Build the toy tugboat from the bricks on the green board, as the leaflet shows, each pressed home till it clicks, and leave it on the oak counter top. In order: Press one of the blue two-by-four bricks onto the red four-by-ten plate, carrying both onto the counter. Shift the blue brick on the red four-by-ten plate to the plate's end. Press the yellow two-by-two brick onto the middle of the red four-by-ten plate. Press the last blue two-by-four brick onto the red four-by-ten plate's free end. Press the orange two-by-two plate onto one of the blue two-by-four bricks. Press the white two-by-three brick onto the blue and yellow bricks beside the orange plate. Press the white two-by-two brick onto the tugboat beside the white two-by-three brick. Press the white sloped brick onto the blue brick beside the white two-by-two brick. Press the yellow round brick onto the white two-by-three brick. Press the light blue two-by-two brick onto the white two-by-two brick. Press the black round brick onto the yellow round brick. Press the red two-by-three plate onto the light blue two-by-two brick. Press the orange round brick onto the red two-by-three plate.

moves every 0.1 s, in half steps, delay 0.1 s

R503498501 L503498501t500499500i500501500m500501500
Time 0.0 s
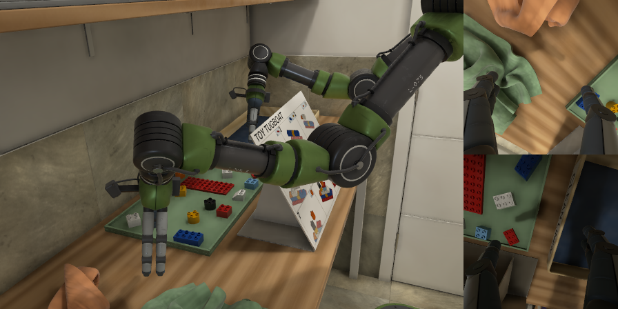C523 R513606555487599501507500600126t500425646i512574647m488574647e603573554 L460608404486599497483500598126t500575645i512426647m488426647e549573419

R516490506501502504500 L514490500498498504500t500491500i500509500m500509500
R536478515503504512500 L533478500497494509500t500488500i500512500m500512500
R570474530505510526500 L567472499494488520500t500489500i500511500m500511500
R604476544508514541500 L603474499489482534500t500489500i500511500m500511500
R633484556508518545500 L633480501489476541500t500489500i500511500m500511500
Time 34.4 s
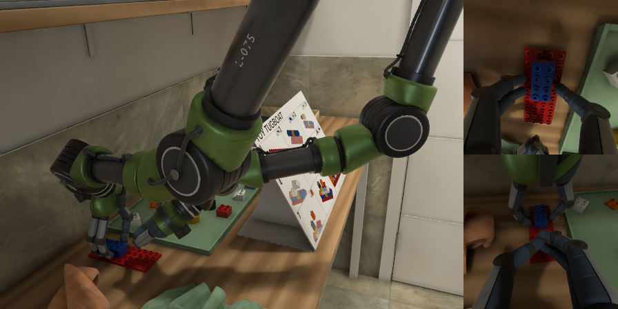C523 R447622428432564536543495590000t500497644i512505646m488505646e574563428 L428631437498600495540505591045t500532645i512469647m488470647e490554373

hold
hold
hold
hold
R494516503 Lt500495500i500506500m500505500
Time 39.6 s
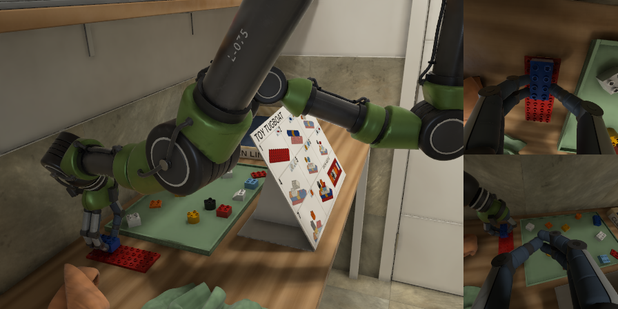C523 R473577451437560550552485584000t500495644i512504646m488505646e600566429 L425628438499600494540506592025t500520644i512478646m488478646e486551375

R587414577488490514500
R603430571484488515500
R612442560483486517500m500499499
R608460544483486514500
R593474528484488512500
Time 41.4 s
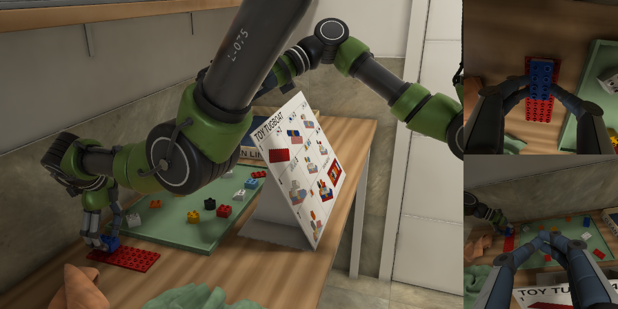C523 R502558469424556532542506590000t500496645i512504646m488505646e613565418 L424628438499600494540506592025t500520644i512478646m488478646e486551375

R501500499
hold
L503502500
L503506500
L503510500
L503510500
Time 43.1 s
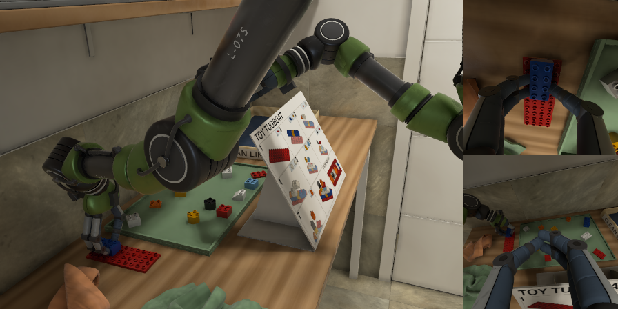C523 R502558469424556532542506590000t500496645i512504646m488505646e613565418 L425631438499600494540506592025t500520644i512478646m488478646e485551376

L503532497
L500534497
hold
hold
L502518496
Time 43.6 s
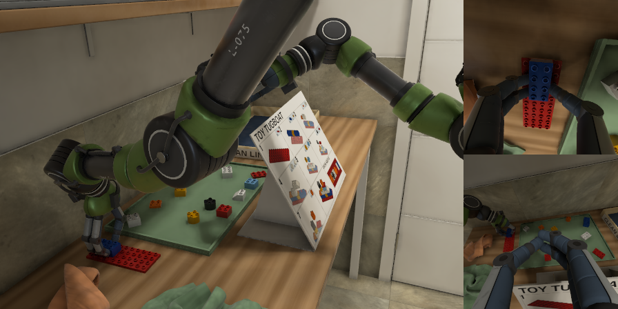C523 R503558469423556532542506590000t500496645i512504646m488505646e613565418 L425632438498600495540506592025t500519643i512477646m488477646e484550377

L502506496
L502504496
hold
L503504497
hold
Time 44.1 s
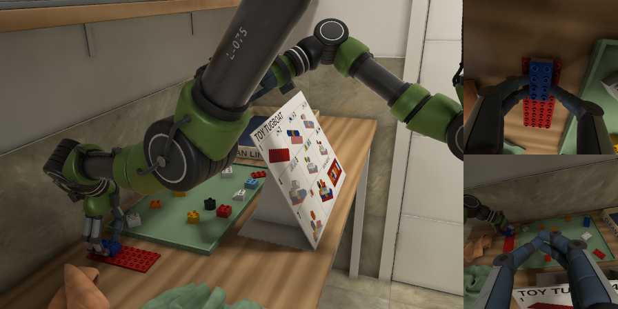C523 R502558469424556532542506590000t500496645i512504646m488505646e613565418 L425632438499600494540506592025t500520643i512477646m488478646e485551376

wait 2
L501502499t500487496i500513497m500512497
Lt500499500i500501500m500501500
L501500499t500501500i500499500m500499500
L501494499t500502500i500498500m500498500
L503472497t500503500i500497500m500497500
L502442493501500501500t500508500i500493500m500493500
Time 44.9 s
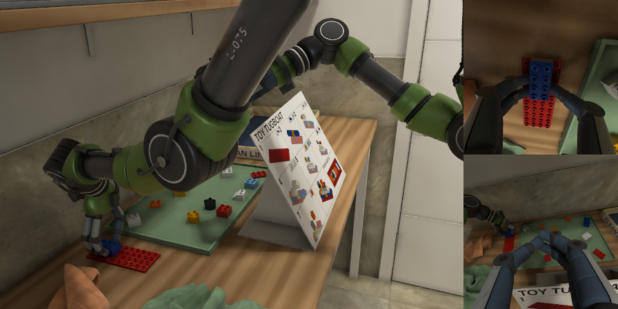C523 R502558469424556532542506590000t500496645i512504646m488505646e613565418 L425631438499600494540506592030t500522644i512475646m488475646e485551376

L502404476505496509500t500510501i500493500m500493500
L506384451511492517500
L508392415523484536500t500505501m500497500
L512414381534478550500
L512444353535474555500
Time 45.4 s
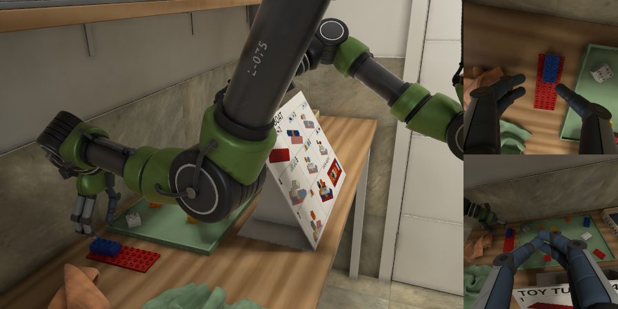C523 R502558469424556532542506590000t500496645i512504646m488505646e613565418 L424614431487599502534503594047t500533645i512468646m488468646e495558368

L511466338530470546500
L507484330518466527500
L505494330508464509500
L503500332506466500500
L503504337507468499500
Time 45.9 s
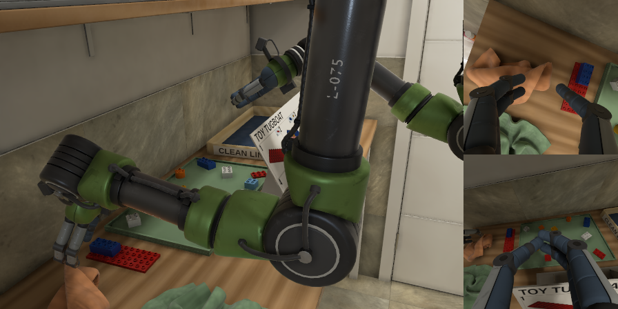C523 R502558469423556532542506590000t500496645i512504646m488505646e613565418 L425608399464592512514493599048t500533645i512468646m488468646e523566347

L504512359508472503500
L504516388510478507500
L506514428507486507500
hold
L503504486
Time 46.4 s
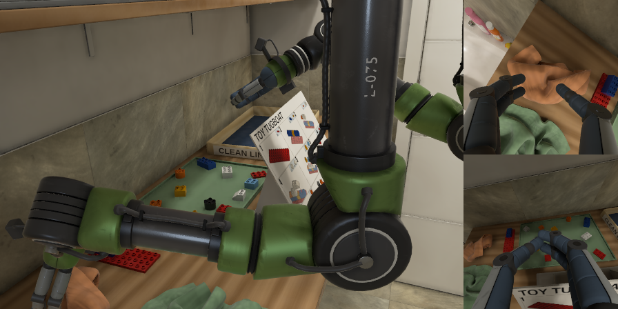C523 R502558469424556532542506590000t500496645i512504646m488505646e613565418 L425610376460591511499487599048t500533645i512468646m488468646e534566345

hold
hold
hold
R503496497 L501496499
R503484497e499486501 L501484499e500486500
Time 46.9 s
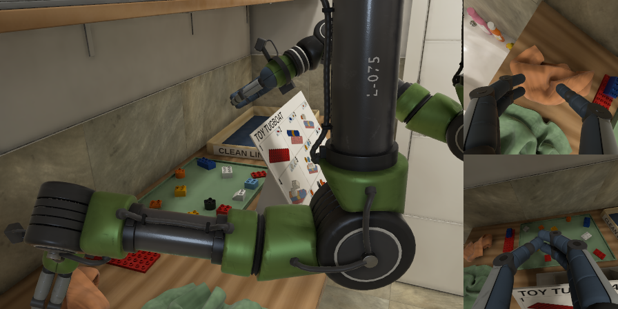C523 R502558469424556532542506590000t500496645i512504646m488505646e613565418 L425610374459591511498487599048t500533645i512468646m488468646e535566345

R501466499e499468501 L501466499e500468500
R503448500e497452503 L501448499e500452500
R503440500e497446503 L501440499e500444500
R504442499e499444501 L501440499e500444500
R503452497e501448499 L503452500e500448500
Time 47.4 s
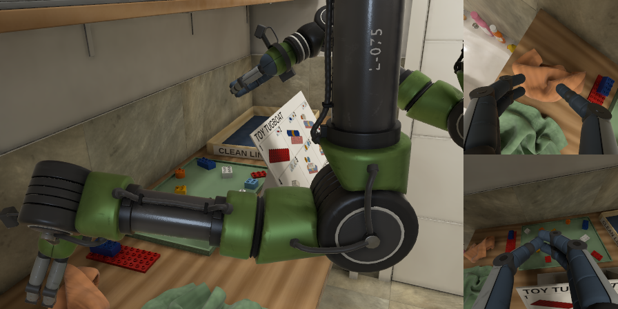C523 R502550469424556532542506590000t500496645i512504646m488505646e613559418 L425602374459591511498487599048t500533645i512468646m488468646e534560345

hold
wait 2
L501496499
hold
hold
R503498500
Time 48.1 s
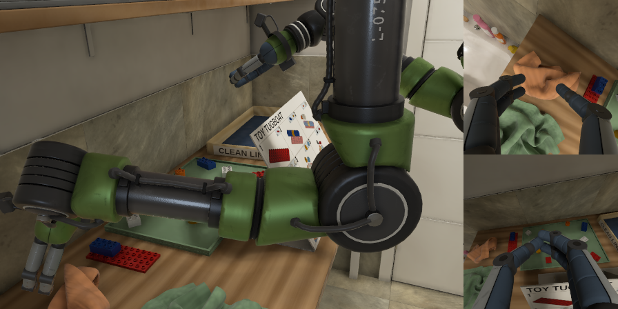C523 R502546469424556532542506590000t500496645i512504646m488505646e613552418 L425598374459591511498487599048t500533645i512468646m488468646e535554345

B501500497
B502499489
B505497477
B507496465
B510495454
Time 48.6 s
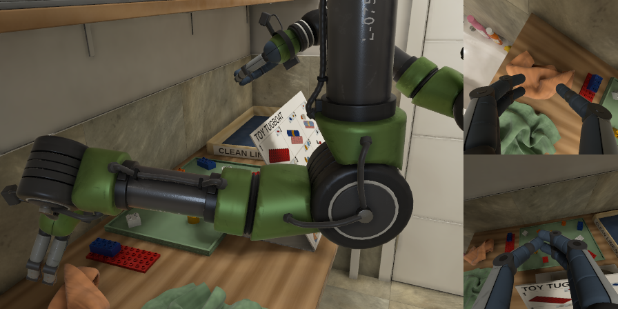C523 R506545473425556535546506589000t500496645i512504646m488505646e614552418 L425598382460591513502487599048t500533645i512468646m488468646e533554347

B511494444
B513492435
B514492429
B515491424
B516491420
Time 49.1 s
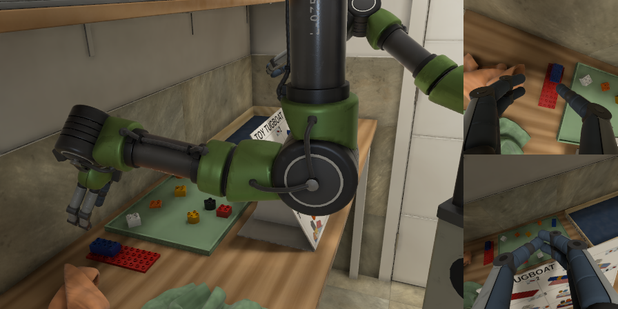C523 R527546494435556551564506576000t500496645i512504646m488505646e620552416 L428598423464591521524487596048t500533645i512468646m488468646e527554364

B516490418
B516491418
B516491420
B515491424
B514491429
